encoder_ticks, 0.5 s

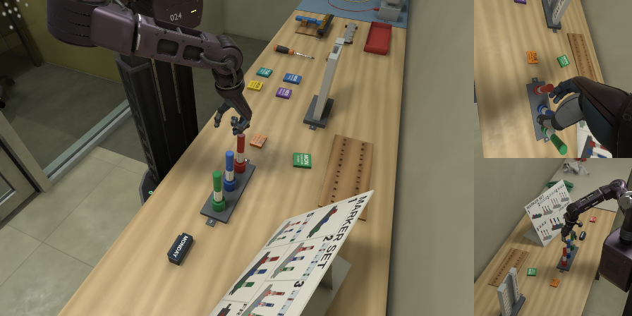R joints 102 40 -117 108 92 -59 4, 442 -125 202, -21 -41 -89, 42 78 -46, 38, tips 20 17 105, 20 69 106, 6 66 106, -8 34 56, -18 33 50. Torso joints 728. Base. Camera 872 -503 695, -49 48 -73, 68 73 2
3208,2505,712,3279,3090,1376,2093,38,20,17,105,20,69,106,6,66,106,-8,34,56,-18,33,50,728,0,0,2048

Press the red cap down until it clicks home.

3208,2506,712,3279,3090,1376,2093,23,47,88,61,22,120,82,4,128,87,-15,121,83,-33,100,76,728,0,0,2048
